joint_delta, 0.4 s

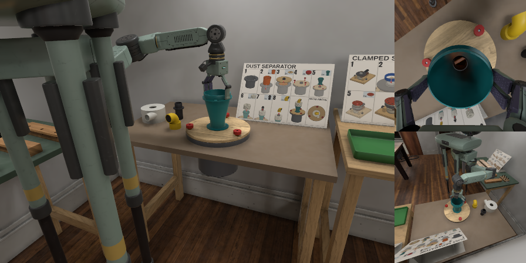R joints 18 108 84 91 72 95 131, 442 -486 175, 0 0 -100, 88 47 0, 114. Torso joints 606. Base. Camera -527 -283 437, 91 -10 -40, -13 -99 -5

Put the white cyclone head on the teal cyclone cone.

R500501499499499502500506 B500500500
